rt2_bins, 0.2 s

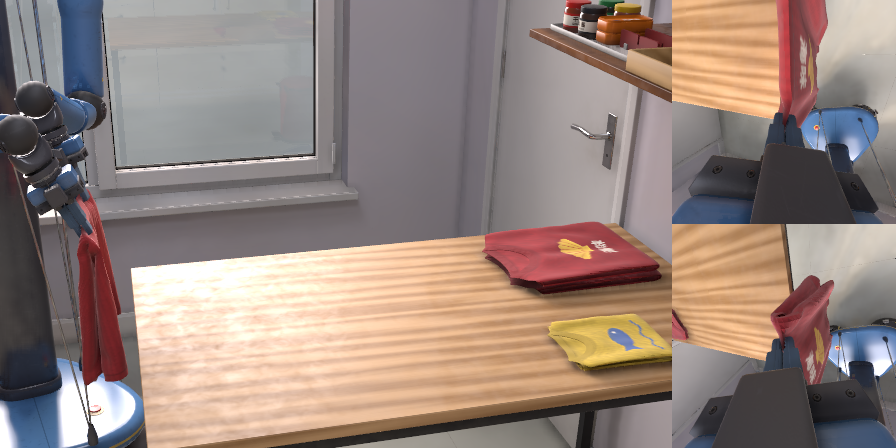R 619 78 225, 8 44 -89, -17 -88 -45, 6. L 436 110 224, 22 29 -93, -33 -88 -35, 6. Base. Camera 2327 -202 944, -83 40 -39, 43 90 1

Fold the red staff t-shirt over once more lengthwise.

0 128 128 118 111 130 130 243 129 128 117 114 134 142 243 128 128 128
